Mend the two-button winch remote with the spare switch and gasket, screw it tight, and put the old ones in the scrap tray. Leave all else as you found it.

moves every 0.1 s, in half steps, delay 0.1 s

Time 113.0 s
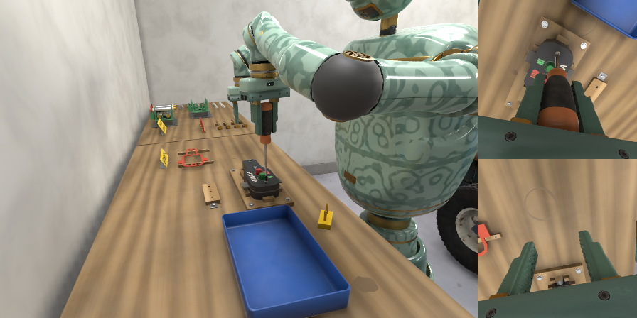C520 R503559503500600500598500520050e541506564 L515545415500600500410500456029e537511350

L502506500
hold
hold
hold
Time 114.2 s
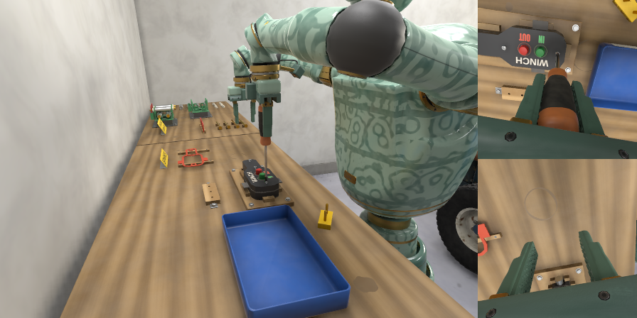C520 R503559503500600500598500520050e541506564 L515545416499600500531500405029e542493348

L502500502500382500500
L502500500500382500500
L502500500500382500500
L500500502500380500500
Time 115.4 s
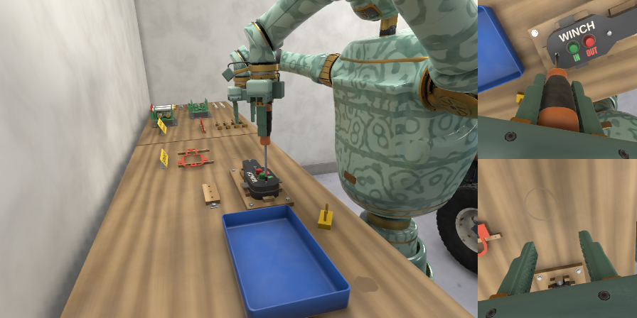C520 R503559503500600500598500520050e541506564 L515546416500600499519501598029e552468358

L502480498502382500500e504500491
L502476498502390500500e506498493
L500484500500430500500e502498498
L500494500500474500500
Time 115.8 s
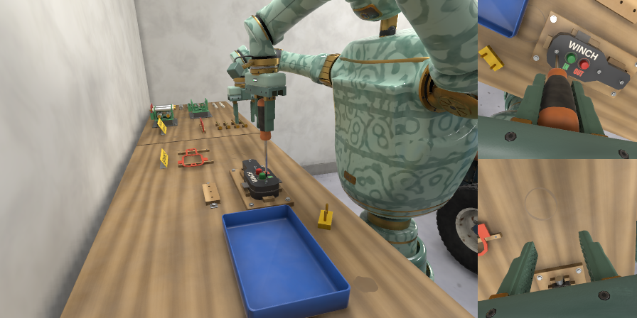C520 R503559503500600500598500520050e541506564 L515542416500600500449500586029e553467357

L500498500500496500500
hold
R502500500500500500470 L502496498500500500500
L504486491500498500500
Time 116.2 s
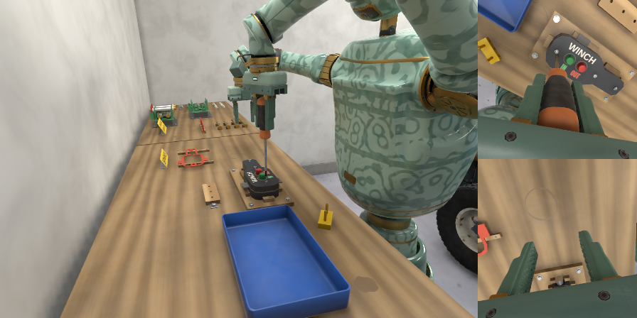C520 R503559503500600500598500520048e541506564 L515542416500600500447500585029e553467357

L504474478500496500500
L506476458500494500500
R500498498 L508482440500494500500
L511486425500494500500e531510437
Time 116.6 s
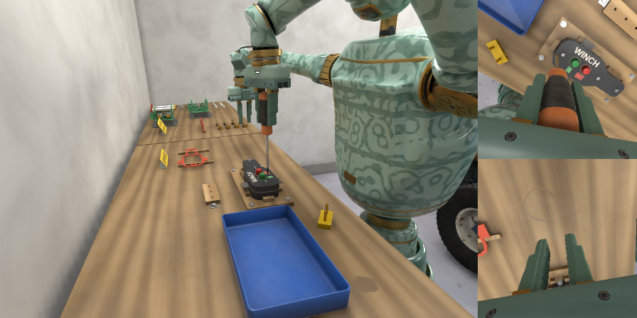C520 R503559503500600500598500520020e541506564 L516537408500600501444499583029e558466350

R501498496 L514486411498494500500e534522423
R502500478 L516486399498494500500
R505504456 L516484391500494498500
R507506434 L515484385500494498500
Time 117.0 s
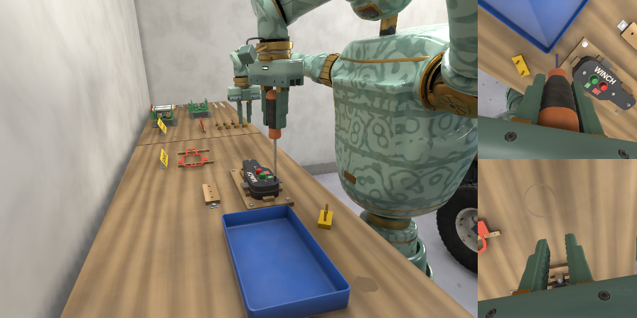C520 R503559499500600500598500520020e538505562 L519534387500600501441499580029e567470333

R509506418 L515484385498494500500e557536430
R511508408 L517486385498494500500e556542434
R509512406 L517486387498494500500
R509514406 L515488395
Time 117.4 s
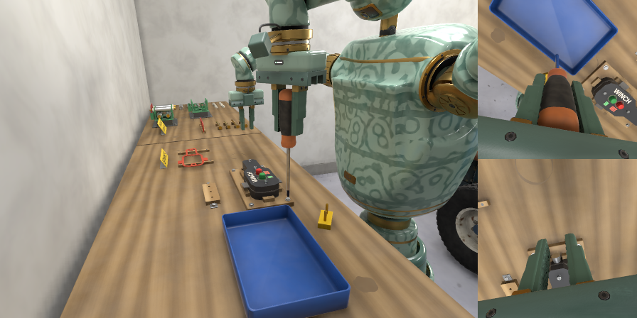C520 R504561480500600500598500520020e525501549 L521531363500600501437499578029e580478320

R511516408 L515488405498496500500e543540462
R510520412 L512490419498494500500
R509524418 L510494431498492500500
R506528440 L508496451498494500500
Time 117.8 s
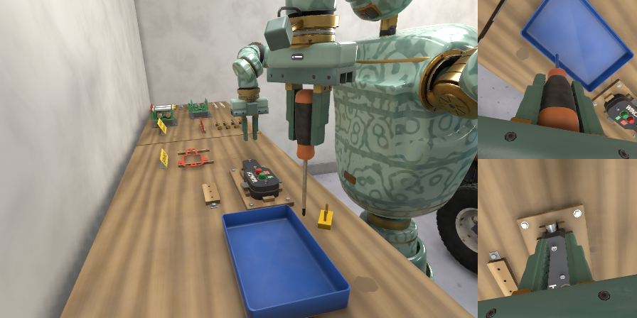C520 R506566461500600500598500521020e515500532 L524529345500600500434500575029e588485313

R504530462 L506498471500496500500
R501520484 L503496486500496500500
R501506496
hold
